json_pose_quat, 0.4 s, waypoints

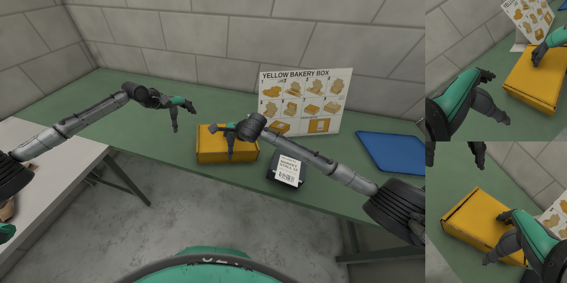R 502 -26 93, -2 12 -99, 99 14 0, 96, tips 15 -10 124, 21 104 125, 4 111 124, -13 105 121, -28 103 103. L 572 154 149, -1 -23 -97, -87 48 -10, 96, tips 15 12 123, 21 -106 124, 4 -106 126, -12 -107 121, -28 -103 103. Base. Head 4 46. Camera 104 6 569, 65 5 -76, 7 -100 0
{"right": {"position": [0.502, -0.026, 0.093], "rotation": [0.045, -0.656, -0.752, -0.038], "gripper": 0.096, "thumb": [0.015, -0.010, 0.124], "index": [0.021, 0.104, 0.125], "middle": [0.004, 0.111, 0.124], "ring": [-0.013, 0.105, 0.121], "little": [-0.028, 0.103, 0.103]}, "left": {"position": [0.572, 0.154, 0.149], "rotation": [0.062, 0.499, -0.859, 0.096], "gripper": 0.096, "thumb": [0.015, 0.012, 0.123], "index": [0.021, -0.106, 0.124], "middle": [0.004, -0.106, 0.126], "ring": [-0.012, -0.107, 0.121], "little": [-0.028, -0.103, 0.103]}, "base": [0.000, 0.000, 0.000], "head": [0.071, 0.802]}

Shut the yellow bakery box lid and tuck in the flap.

{"right": {"position": [0.499, -0.026, 0.087], "rotation": [0.056, -0.656, -0.752, -0.027], "gripper": 0.085, "thumb": [0.015, -0.012, 0.123], "middle": [0.004, 0.090, 0.127], "ring": [-0.012, 0.105, 0.121], "little": [-0.028, 0.103, 0.104]}, "left": {"position": [0.574, 0.154, 0.149], "gripper": 0.095, "index": [0.021, -0.105, 0.124], "middle": [0.004, -0.107, 0.125], "little": [-0.028, -0.105, 0.102]}, "head": [0.069, 0.802]}
